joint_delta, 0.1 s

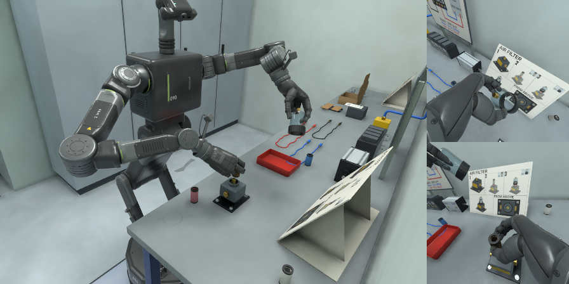R joints 48 54 -66 126 -142 42 -88, 417 -62 1012, -1 72 -69, 100 1 0, 21, tips 15 30 124, 24 66 125, 6 65 125, -10 40 60, -21 40 55. L joints 110 40 -97 109 67 -75 140, 536 106 1191, 35 -57 -74, -64 -73 25, 40, tips 15 -19 124, 24 -77 126, 6 -73 125, -10 -43 56, -22 -42 51. Torso joints 374. Base. Camera 844 -752 1516, -55 70 -46, 77 64 6

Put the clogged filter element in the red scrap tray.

R531422490488501555497485t503530488i498481494m500486494r500501497l500501498 L500501500500500500500485t504467490i498520496m500512496r500501500l500500500 B500500500
